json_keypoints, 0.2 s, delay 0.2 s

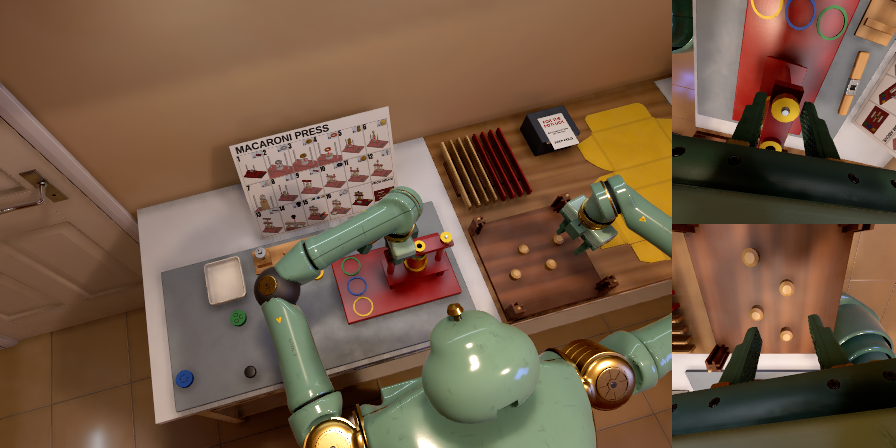R 385 -407 182, 0 0 -100, -97 -23 0, 50. L 461 9 215, -1 0 -100, 100 6 -1, 37. Base. Camera 75 193 1240, 43 -6 -90, -26 -96 -5
{"right": {"points": [384.9, -407.7, 302.0, 419.2, -399.4, 182.0, 350.7, -415.3, 181.9]}, "left": {"points": [461.4, 8.9, 334.7, 489.0, 10.6, 214.5, 432.0, 7.4, 214.9]}, "base": [0.0, 0.0, 0.000]}

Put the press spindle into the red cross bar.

{"right": {"points": [385.1, -407.7, 301.9, 419.4, -399.4, 181.9, 350.8, -415.4, 181.9]}, "left": {"points": [468.7, 23.8, 366.4, 499.9, 28.7, 246.2, 435.6, 19.0, 246.7]}, "base": [0.1, -0.1, 0.000]}
